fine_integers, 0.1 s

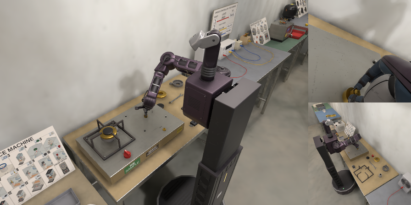R 426 46 111, 0 0 -100, 83 -56 0, 2, tips 14 30 103, 13 51 105, 6 38 53, -9 36 47, -18 35 42. Base. Camera -375 757 1030, 56 -56 -61, -70 -71 0
42580,4617,11136,27724,14719,25,190,1373,2998,10347,1308,5064,10487,567,3833,5281,-868,3560,4717,-1820,3528,4244,0,0,0

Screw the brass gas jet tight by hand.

42556,4599,11158,28223,13774,-22,0,1374,3345,10248,1360,4605,10383,565,3834,5272,-839,3533,4752,-1784,3530,4228,-2,9,3
